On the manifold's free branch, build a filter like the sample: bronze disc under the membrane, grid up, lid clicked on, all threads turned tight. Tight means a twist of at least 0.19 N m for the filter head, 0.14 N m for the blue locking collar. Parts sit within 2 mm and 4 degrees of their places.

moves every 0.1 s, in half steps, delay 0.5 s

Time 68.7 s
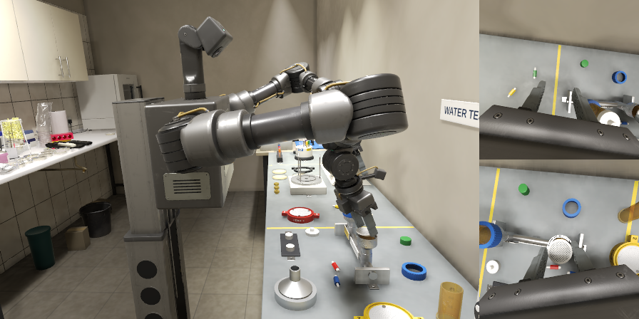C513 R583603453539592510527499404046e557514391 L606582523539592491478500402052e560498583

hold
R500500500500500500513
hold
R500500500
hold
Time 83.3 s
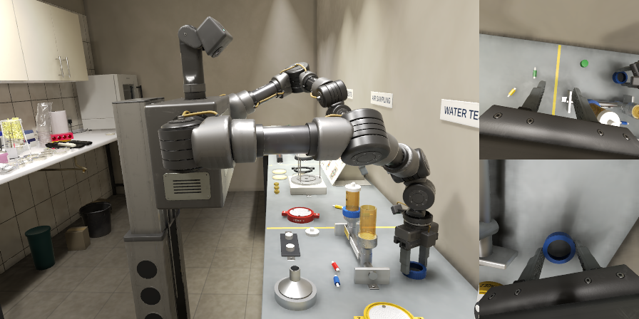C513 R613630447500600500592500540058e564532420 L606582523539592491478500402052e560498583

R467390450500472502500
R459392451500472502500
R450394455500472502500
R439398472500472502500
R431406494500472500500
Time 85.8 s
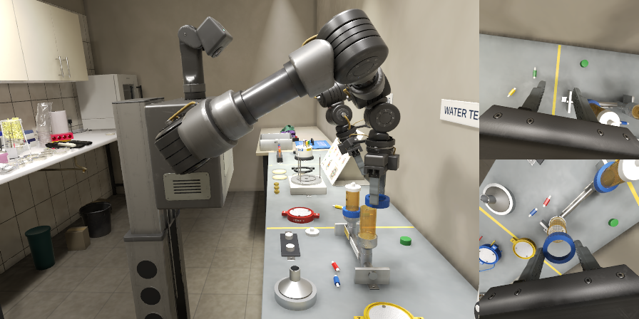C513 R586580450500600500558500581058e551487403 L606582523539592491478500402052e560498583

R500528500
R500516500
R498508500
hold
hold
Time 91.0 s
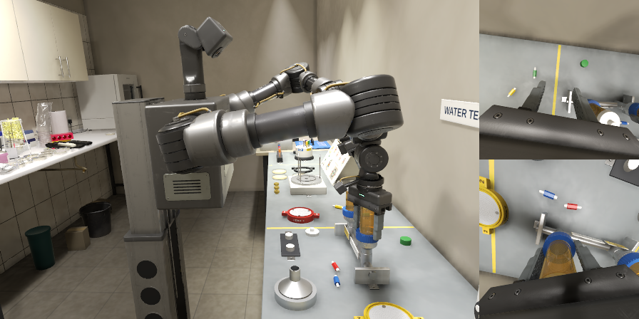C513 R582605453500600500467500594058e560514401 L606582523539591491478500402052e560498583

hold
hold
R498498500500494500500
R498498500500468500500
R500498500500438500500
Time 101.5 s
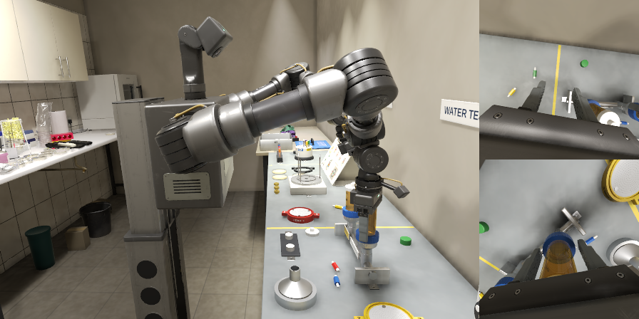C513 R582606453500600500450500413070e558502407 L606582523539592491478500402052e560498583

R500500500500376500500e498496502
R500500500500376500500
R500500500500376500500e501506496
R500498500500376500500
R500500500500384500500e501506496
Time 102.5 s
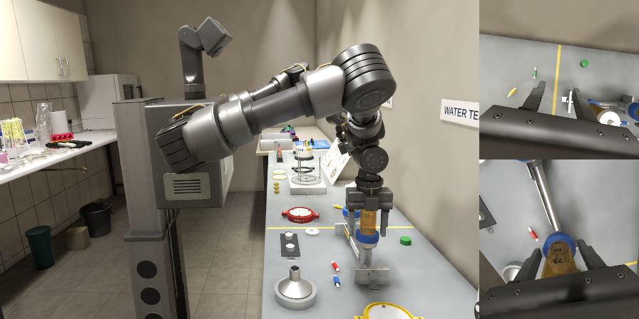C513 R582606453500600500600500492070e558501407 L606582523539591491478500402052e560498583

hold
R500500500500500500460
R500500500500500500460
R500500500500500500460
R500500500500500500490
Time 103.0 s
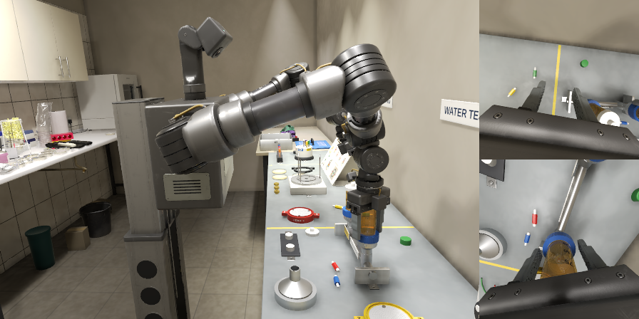C513 R582606453500600500590500544070e558501407 L606582523539591491478500402052e560498583

R500500500500506500490
R500500500500530500490
R500500500500560500500
R500500500500590500500
R500500500500608500500
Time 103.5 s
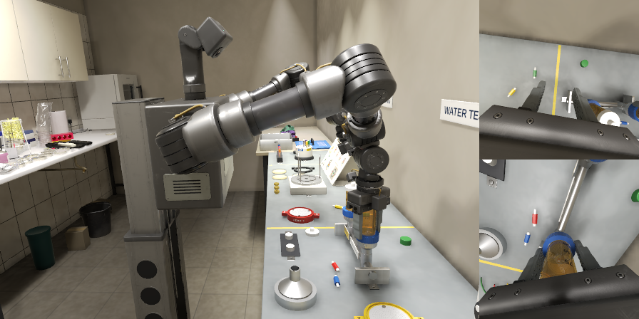C513 R582606453500600500590500544058e558501407 L606582523539591491478500402052e560498583

R500500500500614500500
R500500500500616500500
R500500500500618500500e504520489
R500500500500620500500
R500500500500618500500
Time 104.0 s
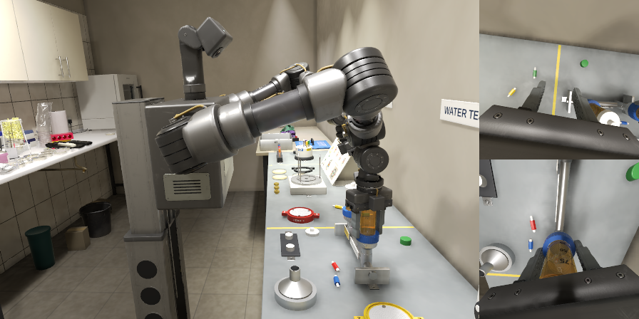C513 R582606453500600500599500513058e558503406 L606582523539591491478500402052e560498583

R498500500500618500500
R498500500500618500500e503520493
R498500500500618500500
R498500500500618500500e501510496
R498500500500618500500e500498500
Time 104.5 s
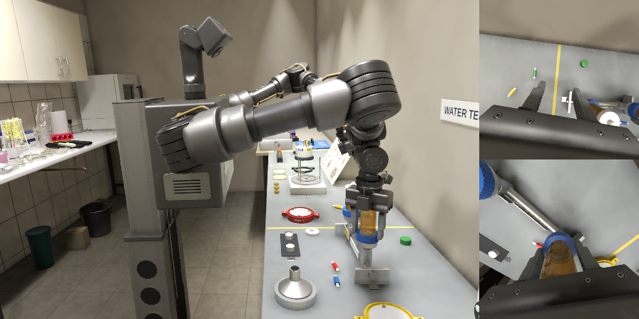C513 R582606453500600500569500428058e559509403 L606582523539591491478500402052e560498583

R498500500500618500500
R498500500500618500500e500502500
R498500500500618500500e500500498
R498500500500618500500
R498500500500618500500e500500500
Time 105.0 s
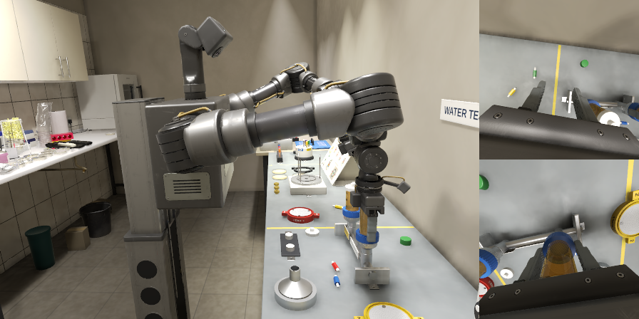C513 R582606453500600500481500402058e560513401 L606582523539592491478500402052e560498583

R498500500500616500500e498492502
R498500500500618500500
R498500500500616500500e501510494
R498500500500602500500e500498500
R498500500500584500500
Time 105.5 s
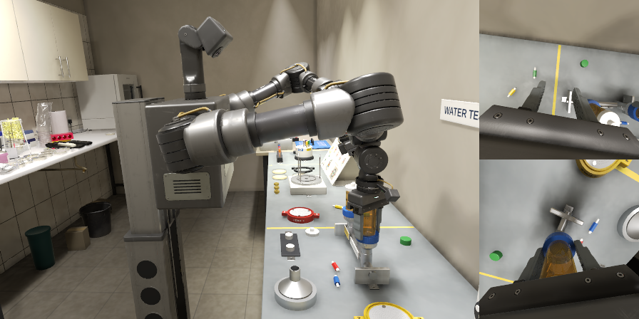C513 R582606453500600500409500459058e560513401 L606582523539592491478500402052e560498583

R498500500500568500500
R498500500500558500500e501508494
R498500500500546500500
R498500500500536500500
R498500500500522500500
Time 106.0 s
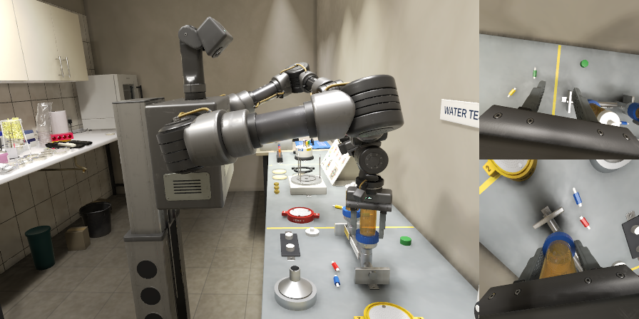C513 R582606453500600500412500548058e560514401 L606582523539592491478500402052e560498583

hold
hold
hold
R498500500500500500513
hold
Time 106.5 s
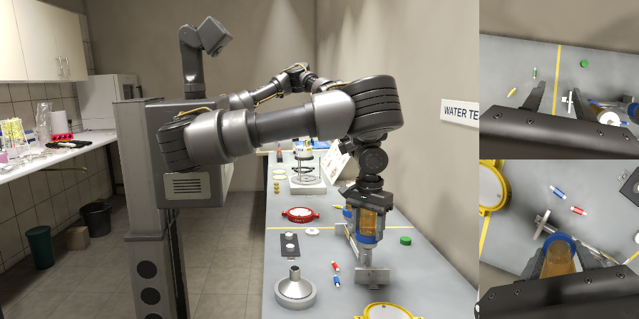C513 R582607453500600500441500581058e560514401 L606582523539592491478500402052e560498583

hold
R500498500
hold
hold
hold
R500492500 L483508497500510500492
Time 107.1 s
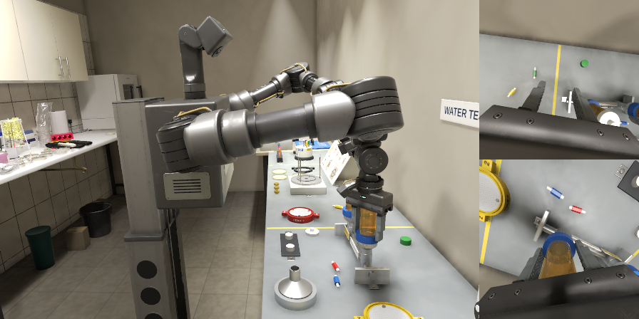C513 R582607453500600500444500583068e560515401 L606582523539592491478500402052e560498583

R500482500500498500500 L464518495500520500500
R500470500500494500500e493464504 L441530492500536500500
R500462500500488500500e489448506 L429538490500550500500
R498442500500476500500e485436505 L420544490500560500500
R498422500500464500500e480430502 L420544490498564500500
R500404500500452500500 L422546489498566500500
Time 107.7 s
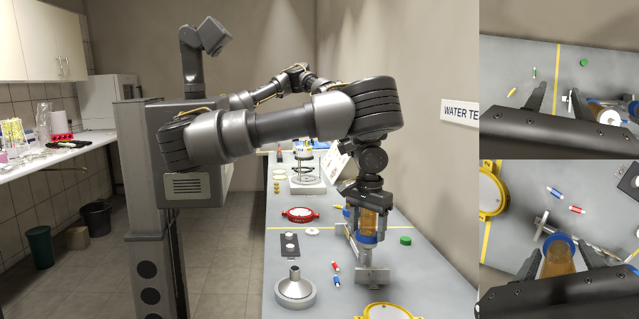C513 R582606453500600500444500583071e560514401 L604582522539592490475500403044e560498583

R501400496500444498500 L426546489498566500500e490540541
R500410482499442494500 L428548488500566500500
R500432461496446489500 L429550490500566502500
R501464434495446485500 L429554490500566502500
R504490418492444481500 L432556489500566500500
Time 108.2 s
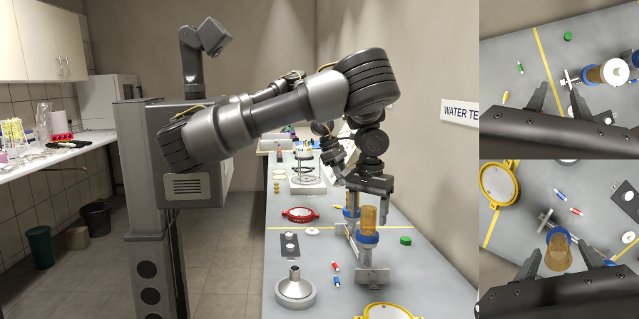C513 R582593453500600500430500572071e557503401 L588592520532591475437500422044e558504593

R504510407490440480500 L435564491500566500500
R503520405488440480500e464500424 L437570492500564500500
R502526408485440478500e468516421 L448572496500554500500
R502532408483442479500 L463566499500542500500
R501538406479442478500 L480548500500524500500
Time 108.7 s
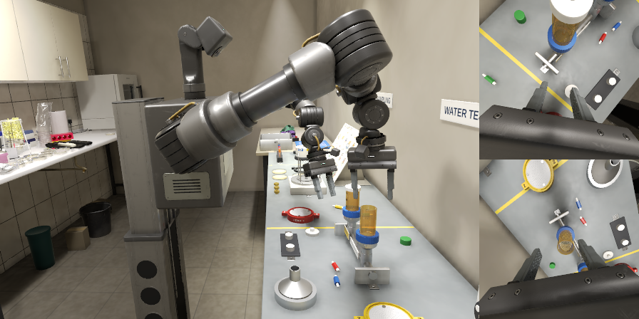C513 R582577445508600499406508534071e550488396 L571604518514592462406500465044e557515600

R503544405479444478500 L490532500
R500546412480450480500 L498516498500502500500
R500546422481460486500 L500506500
R499540445486474491500
R501532465
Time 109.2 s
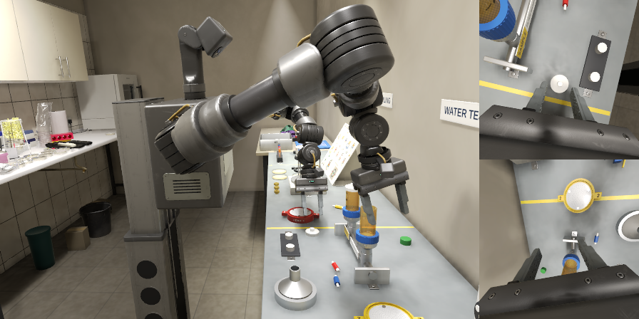C513 R583582423526596496404525485071e542490377 L559619516497592460400500508044e559527600

R499518484
R501506494
R500500500500500500500
hold
hold
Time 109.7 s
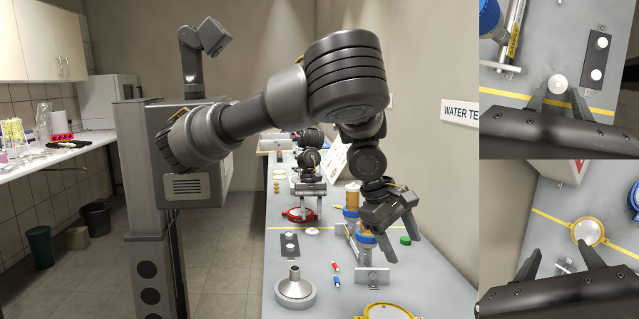C513 R583593405540592494419532451071e535500361 L558622516496592460401500511044e559531600

L498518492e508506488
L499536484
L498546478
L498540482500502502500
L498526488
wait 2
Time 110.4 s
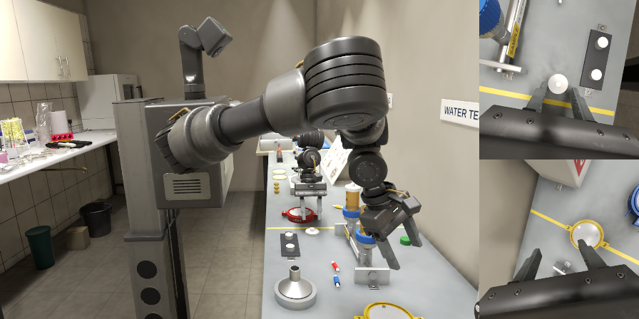C513 R583594404540592494419532451071e534503359 L558623516496592460401500510044e559531599

hold
L500500500500500498460
L500500500500500500460
L500500500500500500460
L500500500500500500469
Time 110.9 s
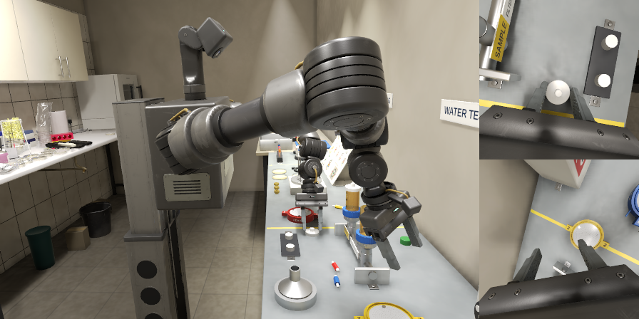C513 R583594404540592494419532451071e534503359 L558631512495592460401499511044e561537594

hold
hold
L500492498
L498478498500498500500
L495460487500494500500
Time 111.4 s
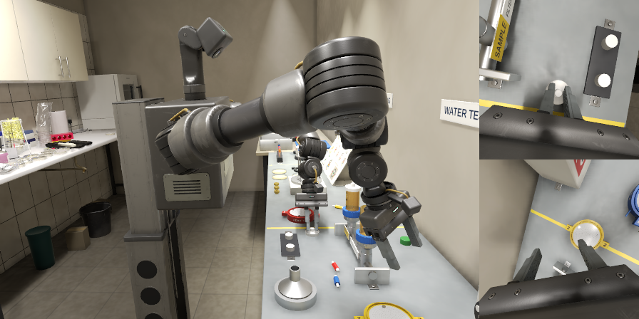C513 R583594404540592494419532451071e534503359 L558631512495592460401500511013e561537595

L488446470500488500500
L483434446500480500500
L481424428500472500500
L485416417500464500500e532426406
L492410412500460500500e528412388
L500408410500458500500e518404380
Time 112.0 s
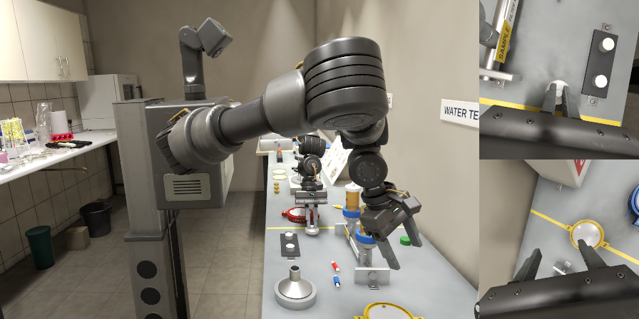C513 R583594404540592494419532451071e534503359 L558627512496592460400500510012e561535595

L508410411500456500500e506402380
L516410411500456500500e492400383
L527410413500456500500e480402392
L538414415500456498500
L548416417500456498500
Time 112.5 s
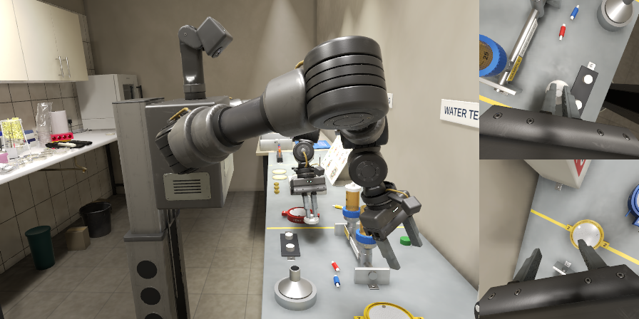C513 R584594404540592494419532451071e534502359 L555609496505591460401500487012e568520578

L557422419498458498500
L568430423498460500500
L574452432500466500500
L572476444500474500500
L556502462500484498500
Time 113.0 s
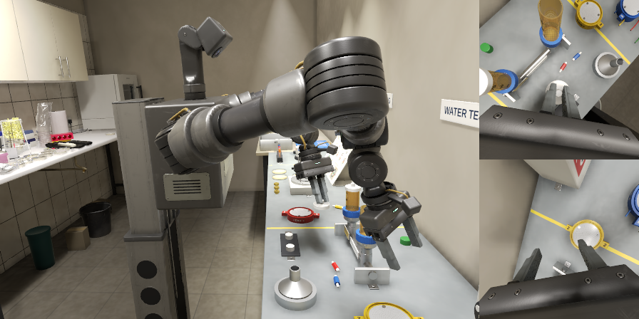C513 R583594404540592494419532451071e534503359 L559589475519592465411500454012e566498552

L533516481500490498500
L515520493
hold
hold
hold
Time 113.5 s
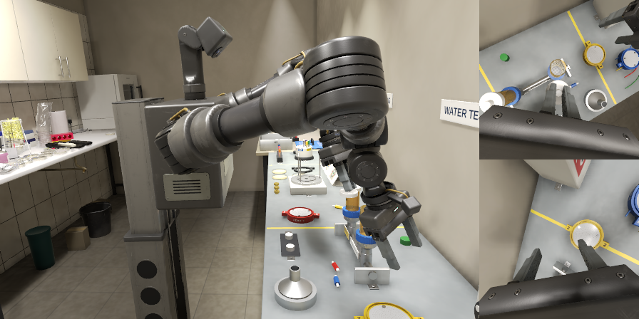C513 R583594404540592494419532451071e534503359 L575575458528592472429500430012e561490535

L509504492
L519508484
L524516479498500502500
L522520479
L514524487
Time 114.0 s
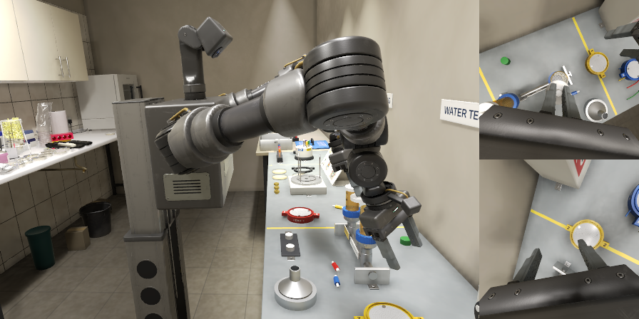C513 R583594404540592494419532451071e534503359 L579578455530591473432501427012e561493531

L507524494e502512491
L502516500
hold
hold
L500504500
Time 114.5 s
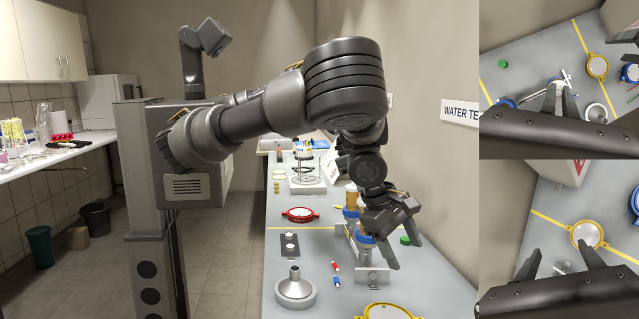C513 R583594404540592494419532451071e534503359 L583580452529592472432500427012e562496529

L500510500
L500514500
L500518500
L500522500
L500524500
L500526502
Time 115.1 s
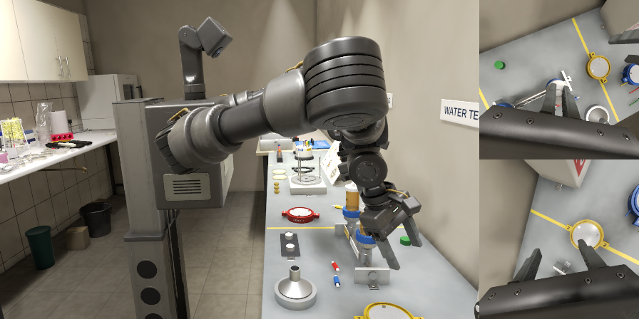C513 R583594404540592494419532451071e534503359 L584584451529591472432500427012e562497528

L500528502
hold
hold
L500522500
L500516500
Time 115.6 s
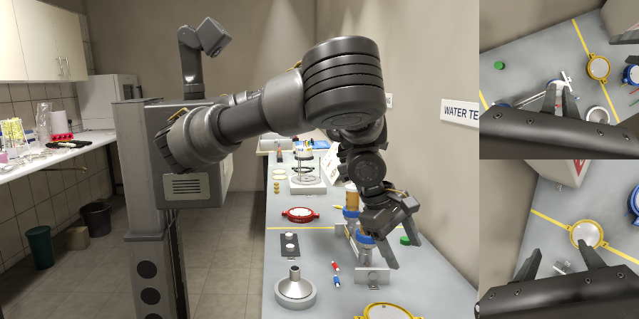C513 R583594404540591494419532451071e534503359 L584584451530591472432500426012e563498528

L500510500
L500504500
L500500500
L500498502
hold
hold
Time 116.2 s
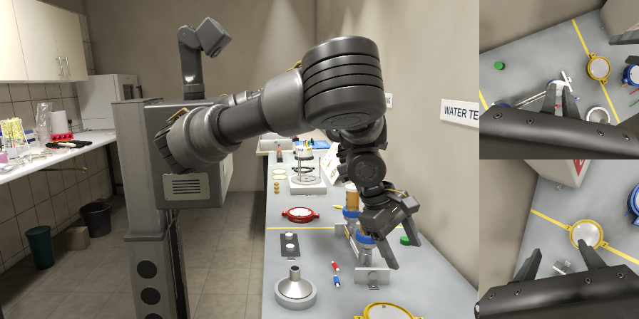C513 R583594404540591494419532451071e534503359 L584584451531591471432500426012e563498528

L498498500
hold
hold
hold
L500498500500500502518
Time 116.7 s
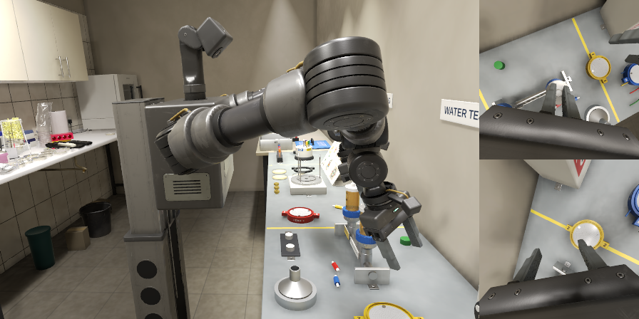C513 R583594404540592494419532451071e534503359 L584584451529591472432499427012e563498528

hold
hold
hold
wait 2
L498484502500500500540
L496468503500500500540
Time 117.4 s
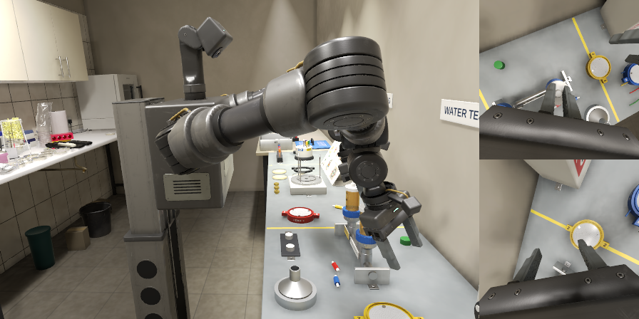C513 R583594404540592494419532451071e534503359 L584584451529592472432499427022e562498528

L489454508500500498536
L481450518
L464442536500500500500
L451434549
L440432557
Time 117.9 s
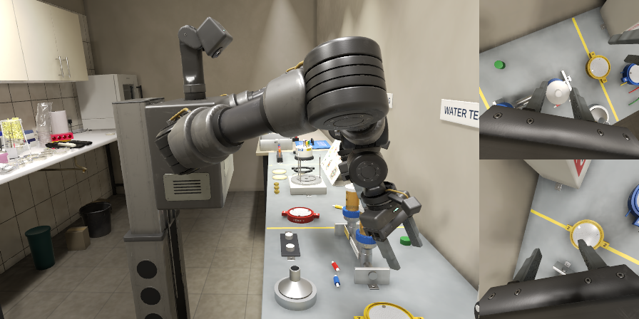C513 R583594404540592494419532451071e534503359 L584582451529592472432499427051e562497528

L440438557e476440554
L448456547
L462474534
L479490519
hold
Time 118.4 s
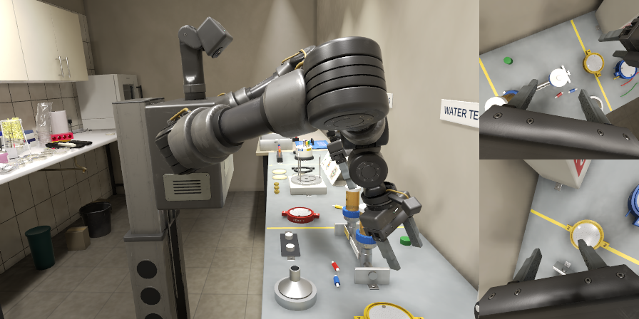C513 R583594404540592494419532451071e534503359 L577569458529591472432499427080e560488535

hold
hold
hold
hold
hold
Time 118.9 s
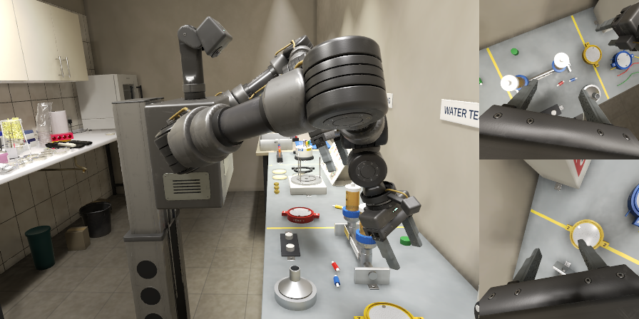C513 R583594404540592494419532451071e534503359 L567561467529591472432499427080e556479543

hold
hold
hold
hold
hold
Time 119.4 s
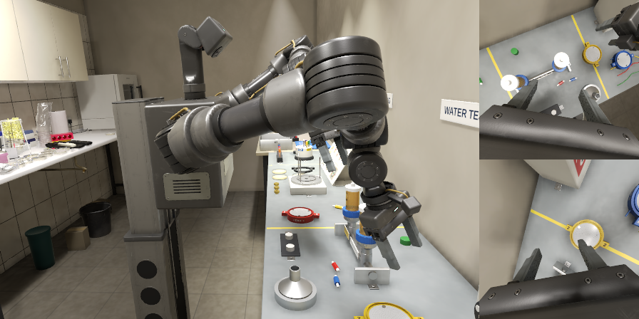C513 R583594404540592494419532451071e534503359 L567561467529592472432499427080e556479544

hold
hold
hold
